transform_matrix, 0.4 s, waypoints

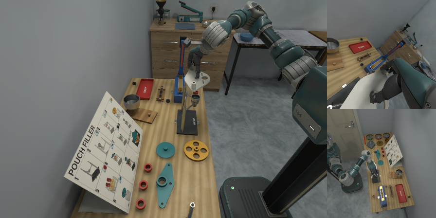R 469 -310 321, 1 -1 -100, 24 -97 1, 89, tips 15 -4 125, 21 91 128, 4 107 125, -13 96 121, -27 94 107. Base. Camera 639 461 734, -2 -76 -65, -100 3 0
matrix: 0.970 0.245 0.005 0.469 0.245 -0.970 -0.006 -0.310 0.004 0.007 -1.000 0.321; gripper: 0.089; thumb: 0.015 -0.004 0.125; index: 0.021 0.091 0.128; middle: 0.004 0.107 0.125; ring: -0.013 0.096 0.121; little: -0.027 0.094 0.107
base: 0.000 0.000 0.000

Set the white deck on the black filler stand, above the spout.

matrix: 0.968 0.249 0.010 0.472 0.249 -0.968 -0.011 -0.314 0.007 0.013 -1.000 0.295; gripper: 0.074; thumb: 0.014 0.008 0.127; index: 0.021 0.092 0.128; middle: 0.004 0.091 0.126; ring: -0.012 0.096 0.121; little: -0.028 0.096 0.106
